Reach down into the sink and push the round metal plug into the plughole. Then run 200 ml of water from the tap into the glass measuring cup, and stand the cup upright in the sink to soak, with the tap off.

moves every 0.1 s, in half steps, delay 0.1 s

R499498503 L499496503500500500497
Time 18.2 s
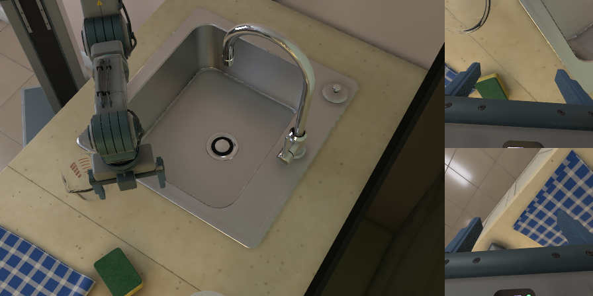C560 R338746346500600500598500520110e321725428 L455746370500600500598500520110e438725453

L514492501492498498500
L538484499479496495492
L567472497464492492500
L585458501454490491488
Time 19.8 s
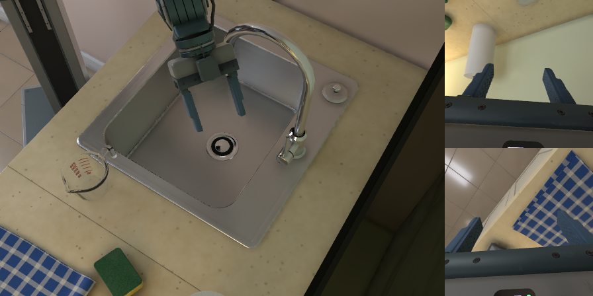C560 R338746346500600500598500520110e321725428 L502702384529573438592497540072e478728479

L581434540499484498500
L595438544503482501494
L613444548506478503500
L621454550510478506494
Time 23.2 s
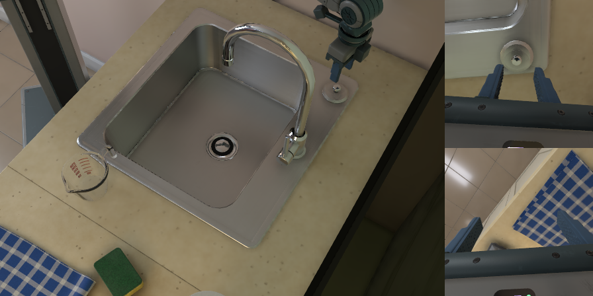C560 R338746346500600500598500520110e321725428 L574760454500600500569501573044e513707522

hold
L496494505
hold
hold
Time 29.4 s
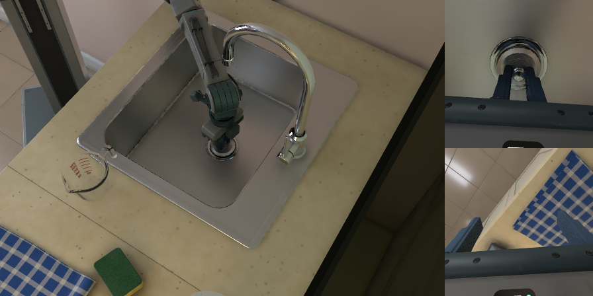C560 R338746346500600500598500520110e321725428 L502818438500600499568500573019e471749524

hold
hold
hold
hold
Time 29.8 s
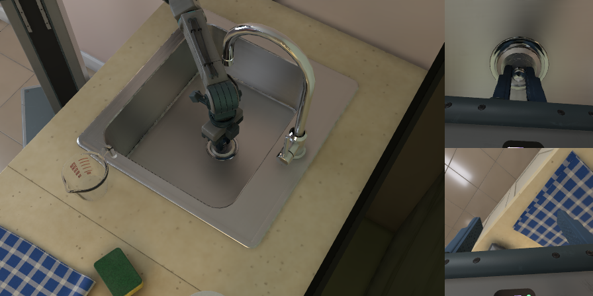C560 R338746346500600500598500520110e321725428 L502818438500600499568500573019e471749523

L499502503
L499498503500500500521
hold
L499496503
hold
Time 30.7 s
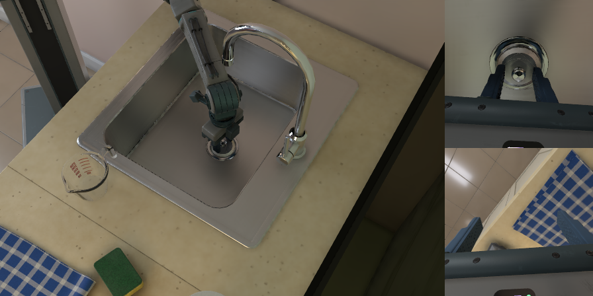C560 R338746346500600500598500520110e321725428 L502818438500600499568500573040e471749524

L498492501
L499470498500500496500
L501444490499498489500
L508430468494490473500
L516426446489482456500
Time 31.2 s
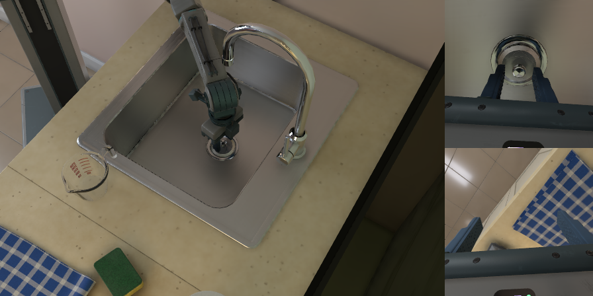C560 R338746346500600500598500520110e321725428 L502815438502600499568499573040e472749524

L520424428483476443500
L522416424481476440500
L522414431483478448500
L523414442482480455500
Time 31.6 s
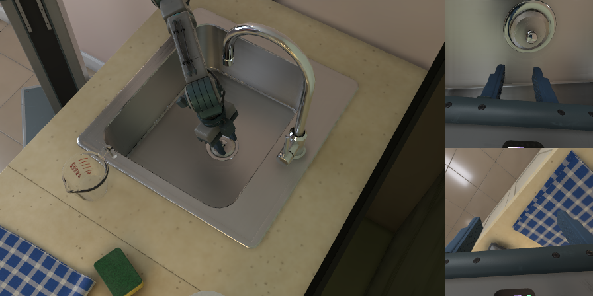C560 R338746346500600500598500520110e321725428 L505802428531595494557487581040e465752519

L527404446480478456500
L534388442477476453500
L539372438475474450500
L541366437473474451500
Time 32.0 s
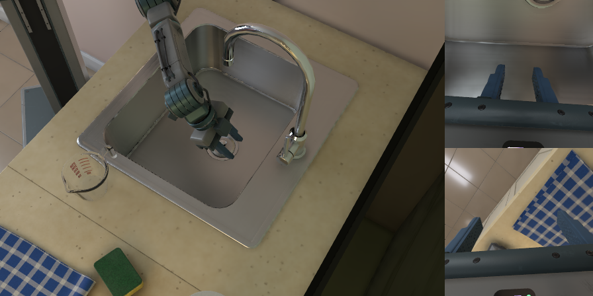C560 R338746346500600500598500520110e321725428 L510787417556582490541483589040e459753511

L543364437472474449500
L547364440473474451500
L553366443473474451500
L556370449474476453500
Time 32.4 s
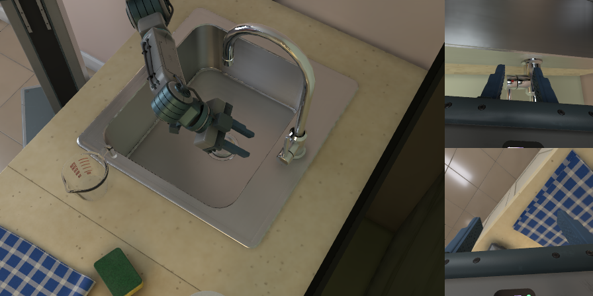C560 R338746346500600500598500520110e321725428 L518764406579561489523488597040e454752498

L552388458478480460500
L543410470483484468500
L525444484489490481500
hold
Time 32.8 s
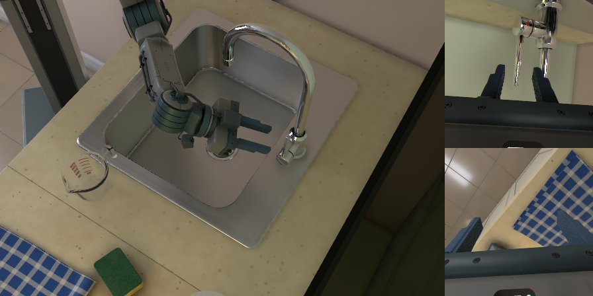C560 R338746346500600500598500520110e321725428 L527745398592538493508498600040e455747487

hold
hold
hold
hold
hold
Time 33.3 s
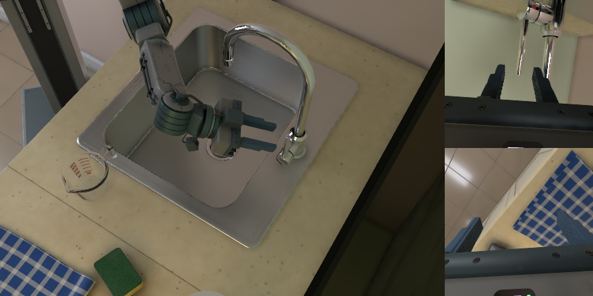C560 R338746346500600500598500520110e321725428 L529742397594534495506500600040e455746485

L499498503
L500500504
hold
L499498503
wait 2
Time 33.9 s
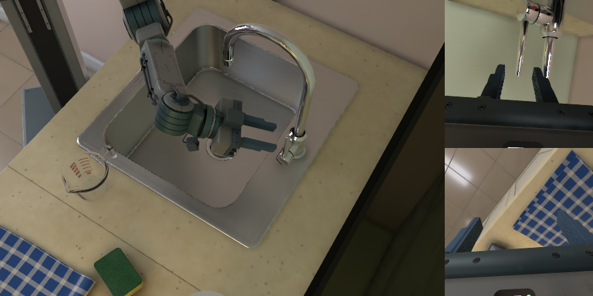C560 R338746346500600500598500520110e321725428 L529742397594535495506500600040e455746486

L514500501499500498495
L530506500499500498492
L546510500
L550512500
L546512500
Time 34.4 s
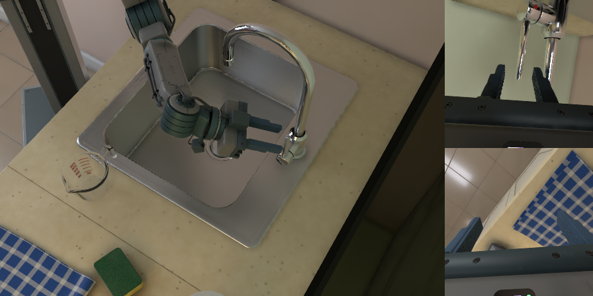C560 R338746346500600500598500520110e321725428 L533743397594534495506500600034e457745485

L538510499
L523504501
hold
hold
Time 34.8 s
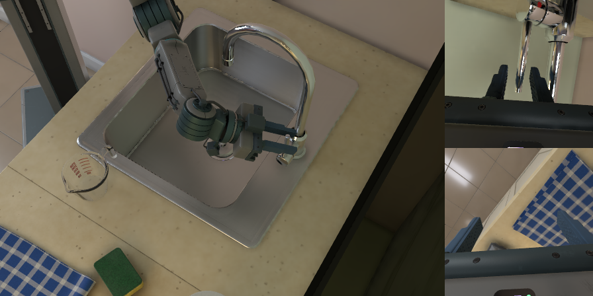C560 R338746346500600500598500520110e321725428 L540746397594534495506500600032e462743485

hold
L499496503500500500468
hold
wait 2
L496496502
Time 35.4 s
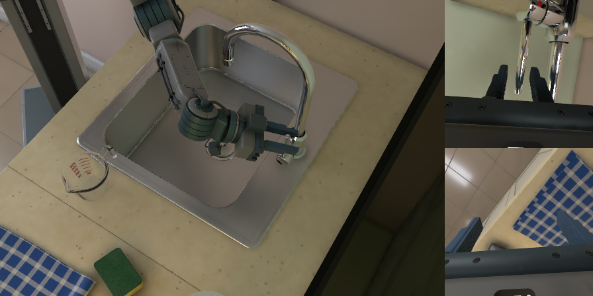C560 R338746346500600500598500520110e321725428 L541746397594534494506500600032e462743485

hold
hold
hold
L495496503493500495500
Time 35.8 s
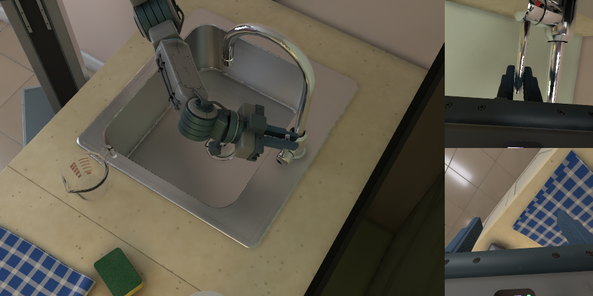C560 R338746346500600500598500520110e321725428 L541746397594534495506498600012e462743485

L488496507488500486500
L481494511481500478500
L475494513477502471500
L475496513475502471500
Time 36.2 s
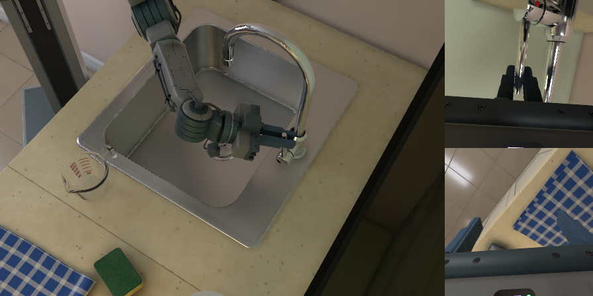C560 R338746346500600500598500520110e321725428 L539745398597525494506503600011e460744487

L477496513476502472500
L482498510480500481500
L489498506487502489500
hold
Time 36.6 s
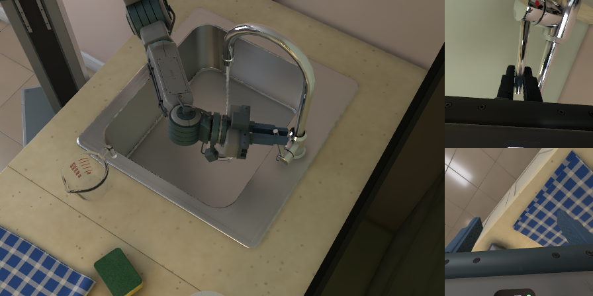C560 R338746346500600500598500520110e321725428 L536745400599509492507512599011e456748491

L496498500
hold
hold
hold
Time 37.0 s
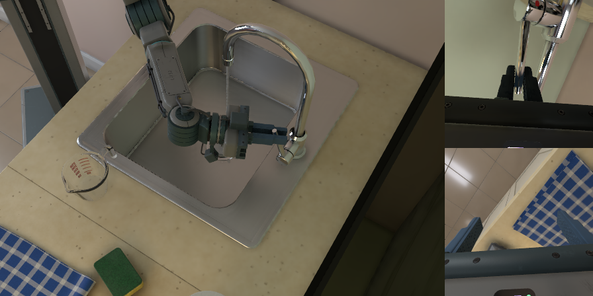C560 R338746346500600500598500520110e321725428 L536745400599508492507512599011e456749492

hold
hold
hold
hold
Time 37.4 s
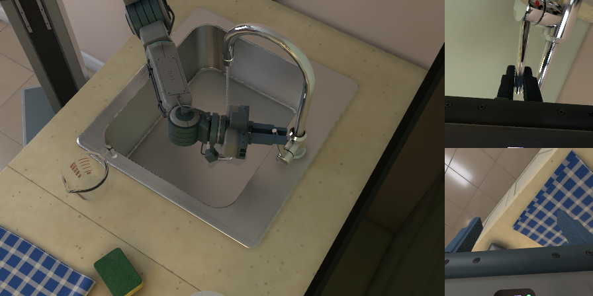C560 R338746346500600500598500520110e321725428 L536745400599508492507512599011e456749492

hold
hold
hold
hold
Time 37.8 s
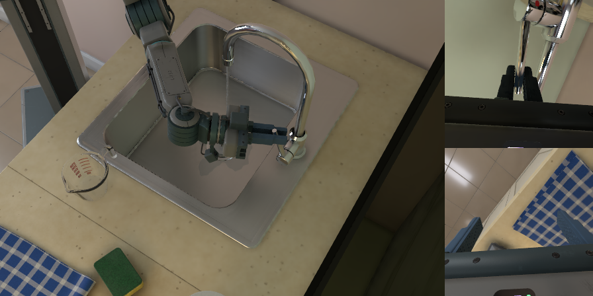C560 R338746346500600500598500520110e321725428 L536745400599508491507512599011e456749492

L497498499494500501524
hold
hold
L497498499496502502500
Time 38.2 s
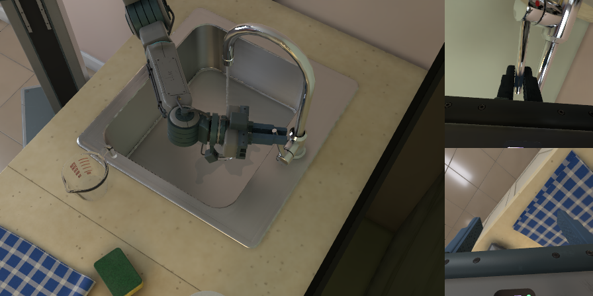C560 R338746346500600500598500520110e321725428 L536745400599508492507513599011e455749492

L497496499496502502500
L499496503
L487494505
L461494508
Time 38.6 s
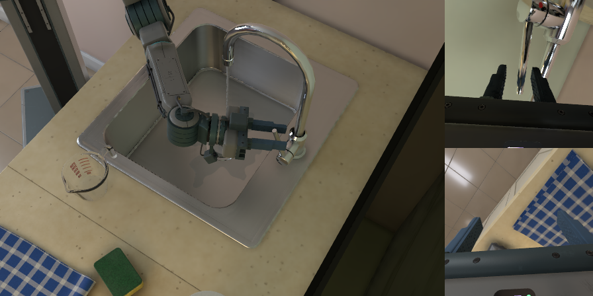C560 R338746346500600500598500520110e321725428 L535745400599509491508514599035e455749492

L433490503504506503507
L417484491511518508500
L414478476521534514517
L422476465528546517500
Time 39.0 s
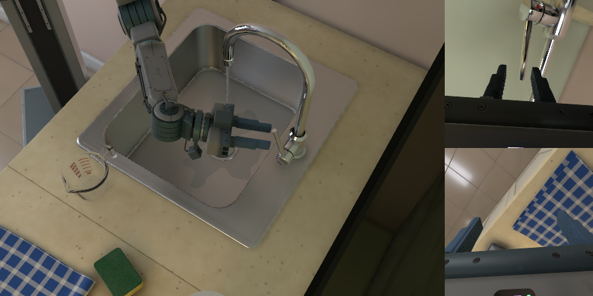C560 R338746346500600500598500520110e321725428 L525744399598512486513511599043e450751494

L428478460531552519509
L431480458533556518500
L427480458532558517509
L423482460531560515500
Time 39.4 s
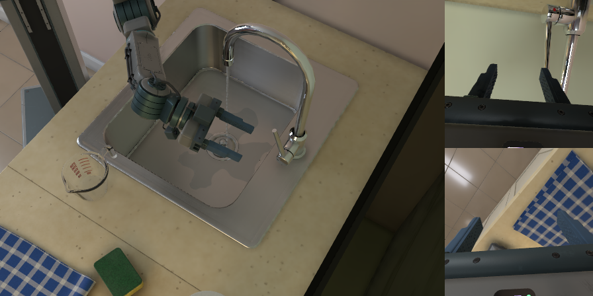C560 R338746346500600500598500520110e321725428 L512741392588527461542497591070e447754498

L419484465531560515510
L416488471530562513500
L412490477527562512509
L408496487527562512500
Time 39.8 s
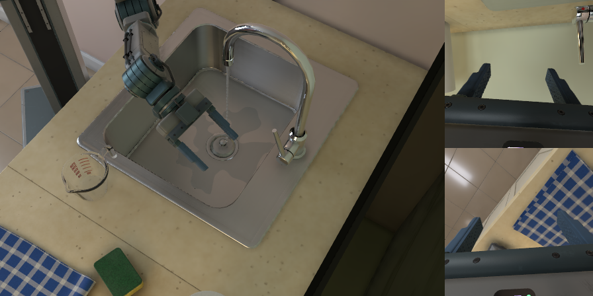C560 R338746346500600500598500520110e321725428 L499739386567543439571487569089e447754500

L406498490525562512509
L407502496524562510500
L410504499520558507506
L418504504517552506500
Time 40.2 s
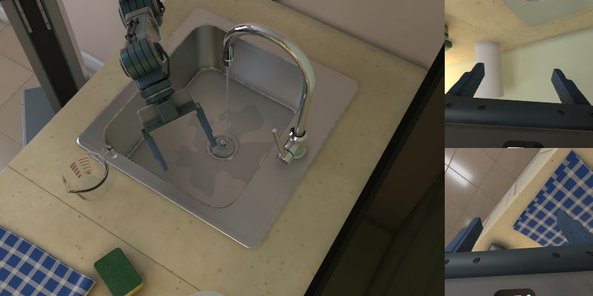C560 R338746346500600500598500520110e321725428 L483739384539556427592484537105e450754501

L420508508517548506505
L413510511517554506500
L400512514517560506500
L393514518518564508500
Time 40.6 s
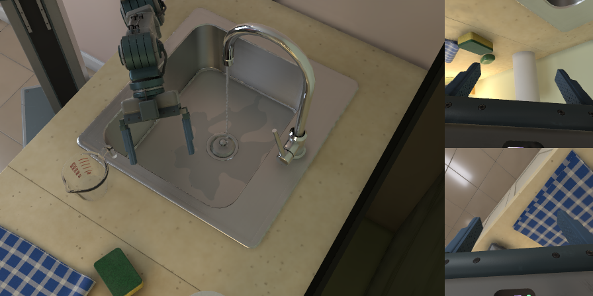C560 R338746346500600500598500520110e321725428 L469741385514565425599485506109e451754501

L391518521518566508500
L392520523518566508500
L393524525517566506500
L395528526517566506500
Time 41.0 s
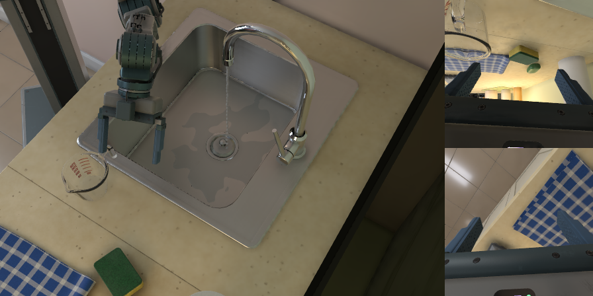C560 R338746346500600500598500520110e321725428 L450744388483572433594491467109e449754500

L403530523515562506500
L420528521512554505500
L442520516509538504500
L469510510506522503500
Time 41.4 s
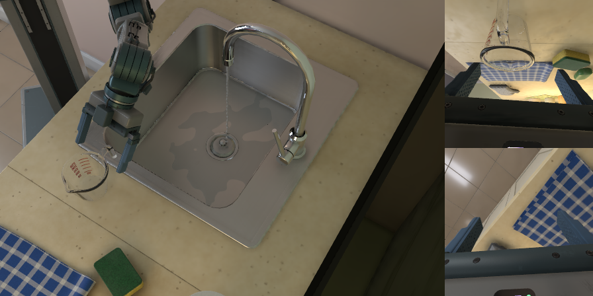C560 R338746346500600500598500520110e321725428 L435749391460576449577498436109e444754496

L488502507
hold
hold
hold
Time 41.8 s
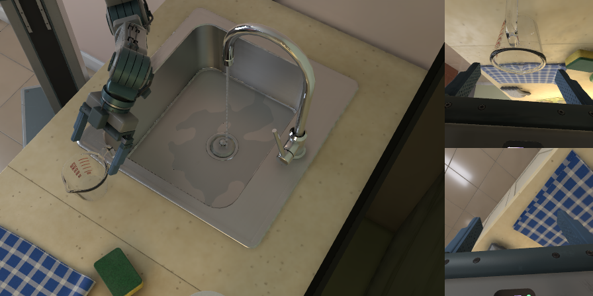C560 R338746346500600500598500520110e321725428 L432750392456577454573500431109e442754495

hold
hold
hold
hold
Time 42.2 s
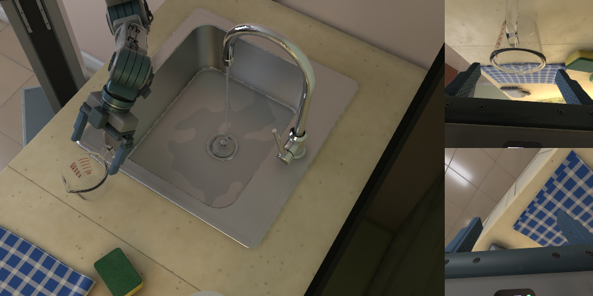C560 R338746346500600500598500520110e321725428 L432750392456577454573500431109e442754495

hold
hold
hold
hold
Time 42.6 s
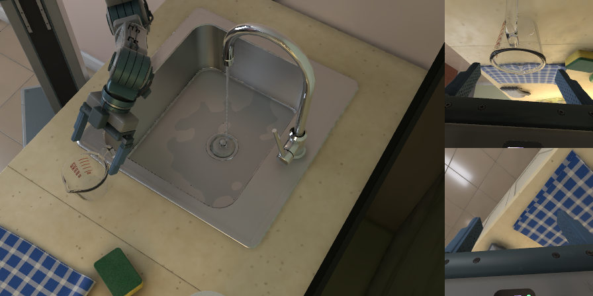C560 R338746346500600500598500520110e321725428 L432750392456577454573500431109e442754495

hold
hold
hold
hold
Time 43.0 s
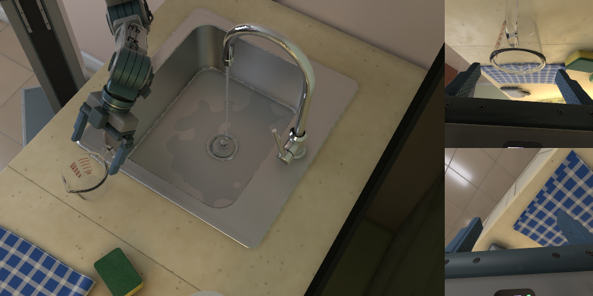C560 R338746346500600500598500520110e321725428 L432750392456577454573500431109e442754495

hold
hold
hold
hold
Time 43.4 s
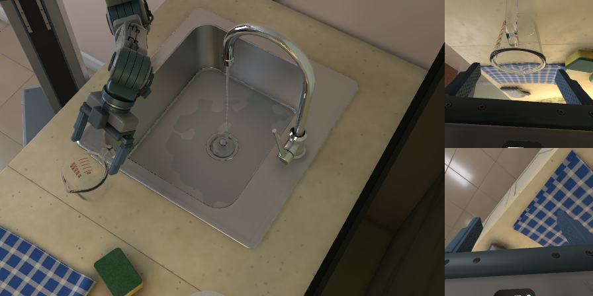C560 R338746346500600500598500520110e321725428 L432750392456577454573500431109e442754495

hold
hold
hold
hold
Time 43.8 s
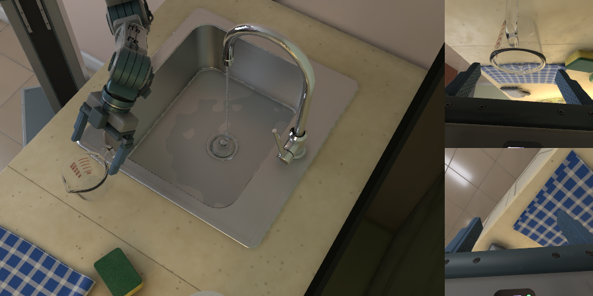C560 R338746346500600500598500520110e321725428 L432750392456577454573500431109e442754495

hold
hold
hold
hold
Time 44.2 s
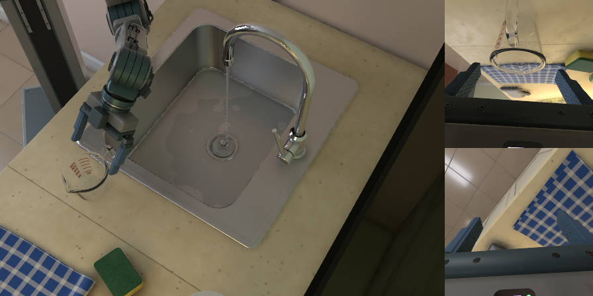C560 R338746346500600500598500520110e321725428 L432750392456577454573500431109e442754495

hold
hold
hold
hold
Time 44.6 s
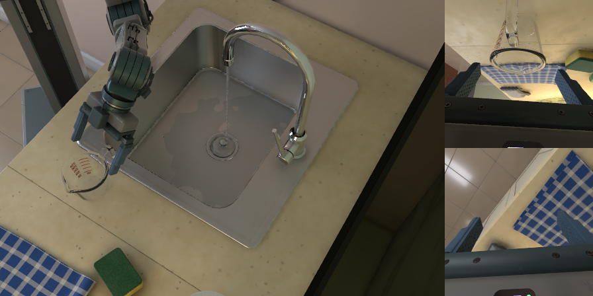C560 R338746346500600500598500520110e321725428 L432750392456577454573500431109e442754495

hold
hold
hold
hold
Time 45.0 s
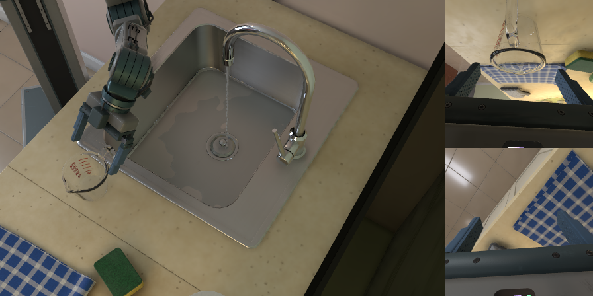C560 R338746346500600500598500520110e321725428 L432750392456577454573500431109e442754495

hold
hold
hold
hold
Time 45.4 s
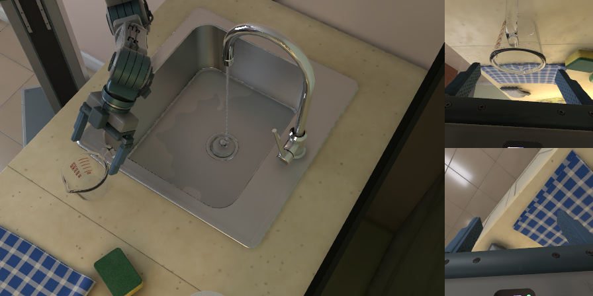C560 R338746346500600500598500520110e321725428 L432750392456577454573500431109e442754495

hold
hold
hold
hold
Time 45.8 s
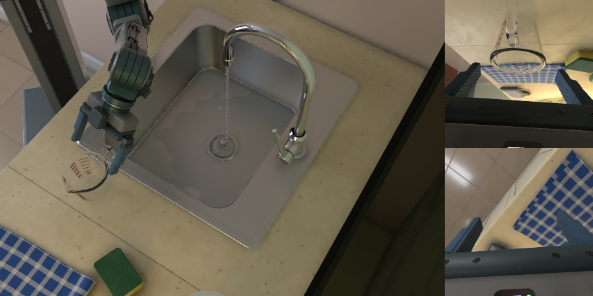C560 R338746346500600500598500520110e321725428 L432750392456577454573500431109e442754495

hold
hold
hold
L488516491
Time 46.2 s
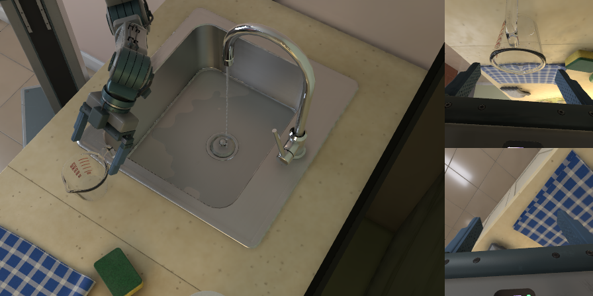C560 R338746346500600500598500520110e321725428 L432750392456577454573500431109e442754495

L477534479
L465548469
L463550466
L467548468
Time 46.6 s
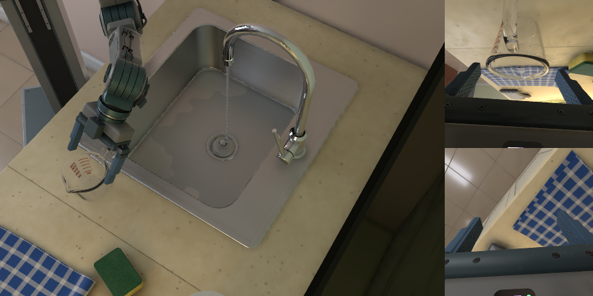C560 R338746346500600500598500520110e321725428 L429756388456577454573500431109e438754494

L471542472497498499500
L481528483
hold
L498500501500500500500
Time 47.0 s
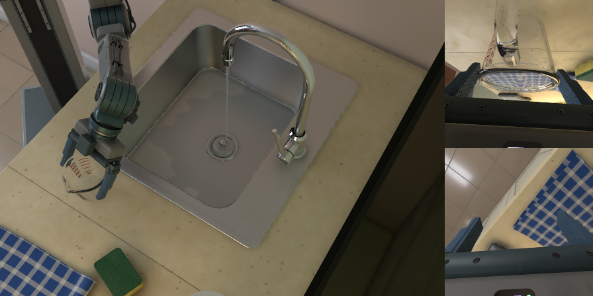C560 R338746346500600500598500520110e321725428 L424763383456577453573499432109e431754492

hold
L499496503500500500460
L498498501500500500460
L498498501500500500460
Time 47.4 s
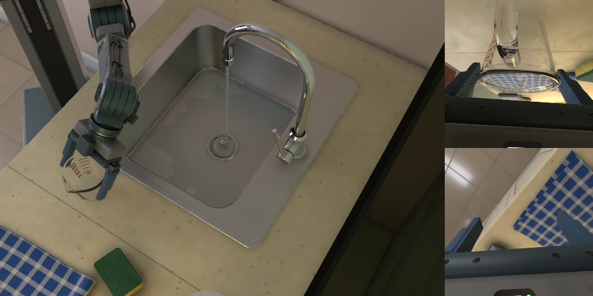C560 R338746346500600500598500520110e321725428 L424763383456577453573499432109e431754492

hold
L501498502500500500490
L501496502500500500490
L501494502500500500490
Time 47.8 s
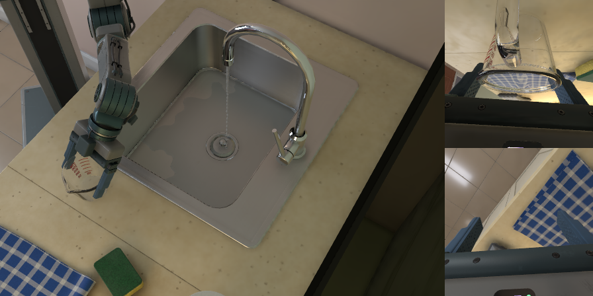C560 R338746346500600500598500520110e321725428 L424763383456577453573499432095e431754492

L501474502
L499452503
L499432503
L498432505
